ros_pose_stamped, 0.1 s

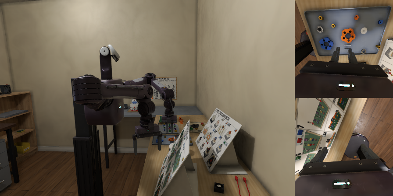R 334 -280 165, 0 0 -100, -92 -40 0, 110. L 448 206 87, 0 0 -100, 99 -14 0, 26. Base. Camera 430 -1085 545, -11 98 -15, 99 11 -3
right_pose: {position: {x: 0.3342, y: -0.2802, z: 0.1645}, orientation: {x: -0.838, y: 0.546, z: 0.001, w: 0.001}}
right_gripper: {position: 0.1100}
left_pose: {position: {x: 0.4476, y: 0.2063, z: 0.0872}, orientation: {x: 0.754, y: 0.657, z: 0.000, w: 0.002}}
left_gripper: {position: 0.0259}
base: {forward: 0.0000, left: 0.0000, turn_left: 0.000}

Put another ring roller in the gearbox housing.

right_pose: {position: {x: 0.3343, y: -0.2798, z: 0.1646}, orientation: {x: -0.838, y: 0.546, z: 0.001, w: 0.000}}
left_pose: {position: {x: 0.4272, y: 0.2503, z: 0.0716}, orientation: {x: 0.753, y: 0.657, z: 0.001, w: 0.000}}
